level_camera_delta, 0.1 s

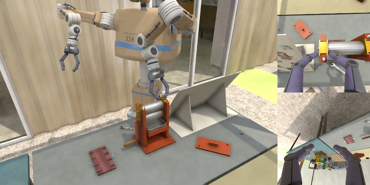R -449 451 1144, -18 84 -50, 97 7 -23, 54, tips 0 -35 146, 0 35 146. L 93 538 913, 21 87 -44, -89 -1 -46, 29, tips 0 22 145, 0 -23 146. Base. Camera 788, -2 49 87, 100 5 0

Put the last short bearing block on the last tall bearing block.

R500500500500500500501t500500500i500501500 L501495499500500500502t500502501i500500500 B500500500
